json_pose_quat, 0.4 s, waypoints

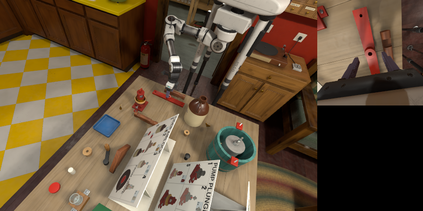R 570 -115 826, 0 0 -100, -98 -19 0, 66. Base. Camera 1281 228 1613, -55 -32 -77, -61 78 11
{"arm": {"position": [0.570, -0.115, 0.826], "rotation": [0.001, -0.771, 0.637, 0.000], "gripper": 0.066}, "base": [0.000, 0.000, 0.000]}

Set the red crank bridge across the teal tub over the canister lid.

{"arm": {"position": [0.570, -0.116, 0.774], "rotation": [0.002, -0.771, 0.637, 0.000], "gripper": 0.054}}
